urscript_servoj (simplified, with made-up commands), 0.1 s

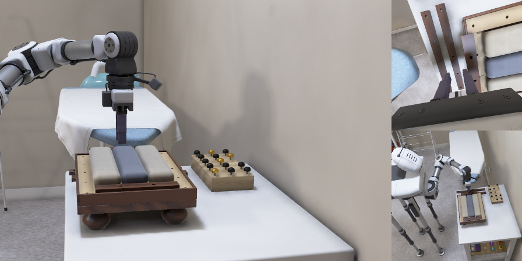R joints -76 105 69 127 65 97 125, 583 54 107, 0 0 -100, 0 -100 0, 29. Torso joints 486. Base. Camera 464 -1185 384, 24 95 -20, 97 -24 2
servoj([-1.3312, 1.8322, 1.2053, 2.2159, 1.1365, 1.6922, 2.1807])
rq_move(188)
set_torso([0.486])
set_base([0.000, 0.000, 0.0000])

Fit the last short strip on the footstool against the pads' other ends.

servoj([-1.3174, 1.8223, 1.2309, 2.2366, 1.1618, 1.6718, 2.1581])
